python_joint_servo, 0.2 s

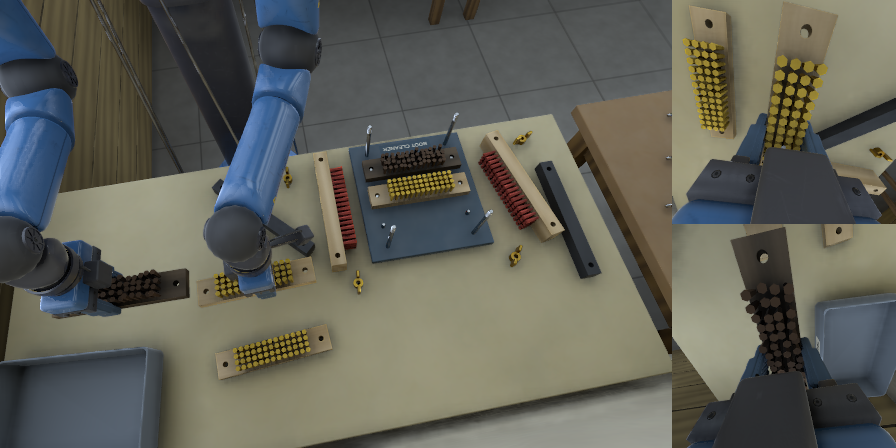R joints -7 5 103 0 -108 -82, 460 -167 155, 0 0 -100, 100 -1 0, 47. L joints -20 7 88 0 -95 -67, 457 76 86, 0 0 -100, -100 -5 0, 47. Torso joints 809. Base. Camera 664 183 789, -38 5 -92, 16 99 -1
right.servo_j([-0.126, 0.088, 1.798, 0.003, -1.884, -1.439])
right.gripper.move(0.047)
left.servo_j([-0.353, 0.122, 1.538, 0.002, -1.654, -1.163])
left.gripper.move(0.047)
torso.move(0.809)
base.move(0.000, 0.000, 0.000)

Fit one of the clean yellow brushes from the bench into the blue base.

right.servo_j([-0.127, 0.088, 1.801, 0.003, -1.886, -1.438])
right.gripper.move(0.038)
left.servo_j([-0.290, 0.080, 1.672, 0.003, -1.750, -1.225])
left.gripper.move(0.038)
